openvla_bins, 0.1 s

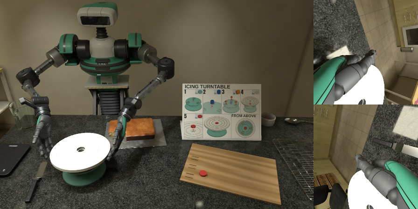R -427 140 1005, 84 32 -45, -41 91 -12, 26, tips 69 87 87, 31 123 116, 5 134 119, -20 126 113, -45 107 98. L -231 143 1005, -86 29 -42, -38 -91 15, 27, tips 68 -87 86, 31 -125 114, 6 -134 119, -20 -127 113, -46 -107 98. Base. Camera 787, 0 -88 -48

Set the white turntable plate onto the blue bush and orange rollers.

128 131 129 128 128 128 69 128 128 128 128 128 128 128 128 128 128 128 128 128 128 128 128 130 129 128 128 128 73 128 128 128 128 128 128 128 128 128 128 128 128 129 128 128 128 128 128
